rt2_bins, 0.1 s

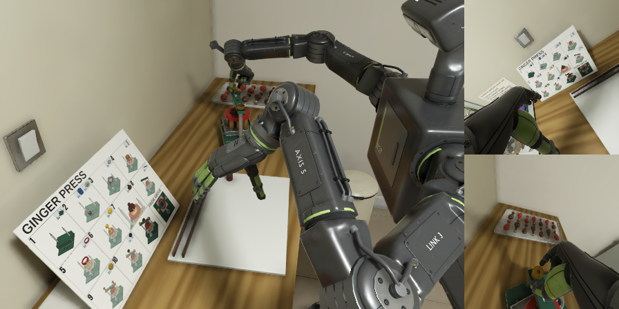R 518 -606 207, 24 -15 -96, -51 -86 0, 21, tips 17 23 124, 15 72 125, 7 44 65, -10 42 57, -22 41 52. L 448 195 307, 0 0 -100, -100 0 0, 96, tips 15 12 123, 21 -106 124, 4 -106 125, -13 -107 122, -28 -104 102. Base. Camera 385 726 736, 9 -84 -54, -99 -11 -1

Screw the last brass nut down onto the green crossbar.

0 128 128 128 128 128 129 192 128 128 128 128 127 128 128 128 130 128 128 129 128 128 128 128 128 128 128 128 128 0 128 128 128 128 128 128 128 128 128 128 128 128 128 128 128 128 128 128
